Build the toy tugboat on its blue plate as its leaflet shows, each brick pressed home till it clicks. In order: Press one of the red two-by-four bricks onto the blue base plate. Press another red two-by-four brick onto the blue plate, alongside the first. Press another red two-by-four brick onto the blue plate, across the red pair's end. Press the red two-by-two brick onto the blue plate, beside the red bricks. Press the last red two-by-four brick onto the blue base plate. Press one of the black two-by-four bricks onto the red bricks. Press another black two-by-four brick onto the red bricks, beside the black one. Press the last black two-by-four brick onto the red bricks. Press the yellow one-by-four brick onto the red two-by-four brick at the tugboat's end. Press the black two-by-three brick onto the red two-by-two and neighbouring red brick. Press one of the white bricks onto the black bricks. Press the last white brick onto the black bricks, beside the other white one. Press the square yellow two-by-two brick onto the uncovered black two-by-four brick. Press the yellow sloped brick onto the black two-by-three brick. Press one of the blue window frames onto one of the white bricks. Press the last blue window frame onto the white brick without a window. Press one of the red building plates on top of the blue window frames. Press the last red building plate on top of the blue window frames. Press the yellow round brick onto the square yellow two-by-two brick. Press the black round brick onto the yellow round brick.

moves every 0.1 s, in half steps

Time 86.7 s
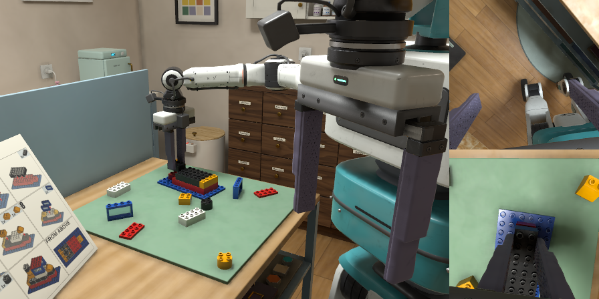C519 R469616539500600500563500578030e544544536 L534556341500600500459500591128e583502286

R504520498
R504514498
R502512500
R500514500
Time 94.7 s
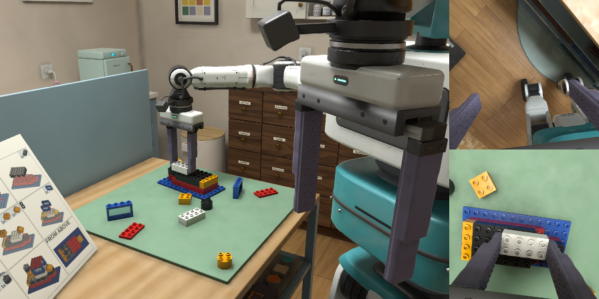C519 R474613530500600500422500563062e549546537 L534556341500600500459500591128e583502286

R498512500
R498514500
R498520500
R500528500
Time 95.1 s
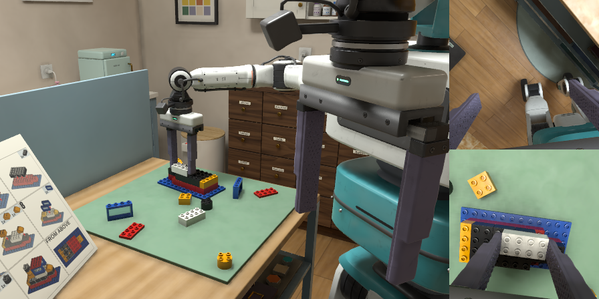C519 R474614529500600501422500563062e549545537 L534556340500600500459500591128e583502285

R500528500
R500526500
hold
hold
R500514500
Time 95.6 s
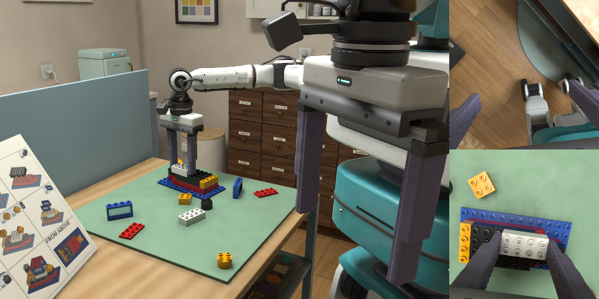C519 R474614529500600500422500563062e549545537 L534557340500600500459500591128e583502286

R500504500500500500512
R500502500
hold
hold
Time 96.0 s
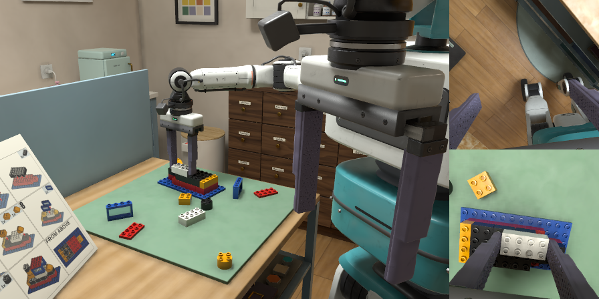C519 R474615529500600500422500563074e549545537 L534556340500600500459500591128e583502286

hold
hold
R500496500
R500478500500498500500
R500460500500494500500
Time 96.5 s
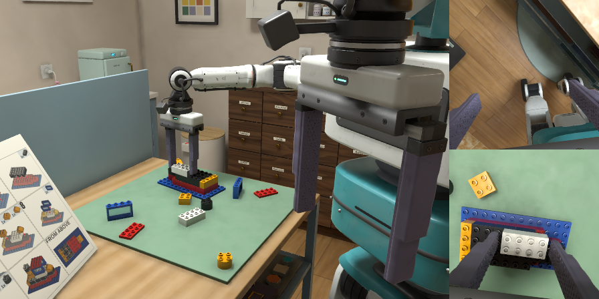C519 R474613529500600500422500562074e549545537 L534556341500600500459500591128e583502286

R501466494500482500500
R503482486500470498503
R505494475500464498500e500502500
R506498465500462500500e502506500
